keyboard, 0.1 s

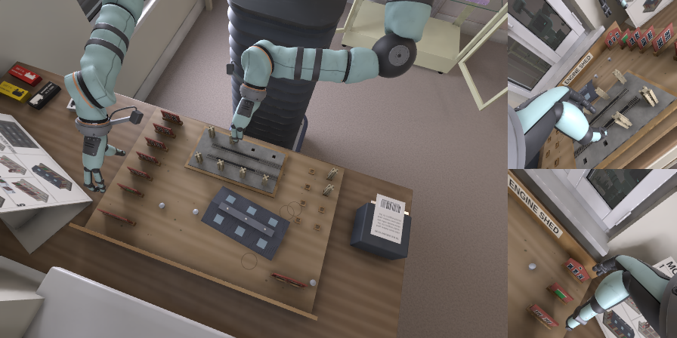R -314 610 253, 0 100 0, -33 0 -95, 81, tips 13 -10 103, 18 89 104, 3 90 105. L -11 651 389, -3 100 -3, 32 4 95, 18, tips 12 -18 104, 13 -61 105, 5 -36 60. Base. Camera 758, 4 92 40, 100 -4 0

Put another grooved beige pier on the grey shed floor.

L> d19 s11
